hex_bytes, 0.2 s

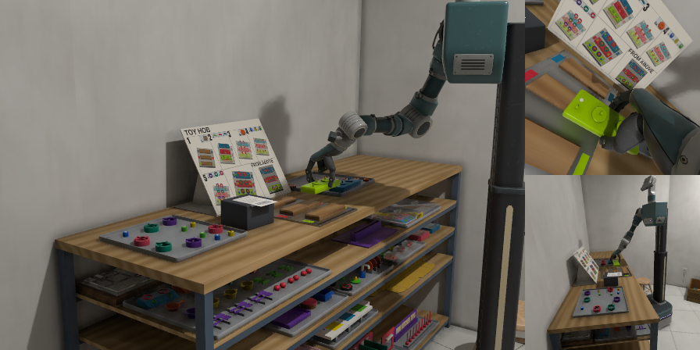R 195 401 1883, 1 100 0, -81 0 58, 53, tips 15 13 124, 24 80 125, 7 81 125, -10 42 56, -22 42 51. Base. Camera 484, 0 20 98, 100 0 0

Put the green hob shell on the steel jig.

9E568B8048028018179A8800800800800800800800800800800800800800800800800800800
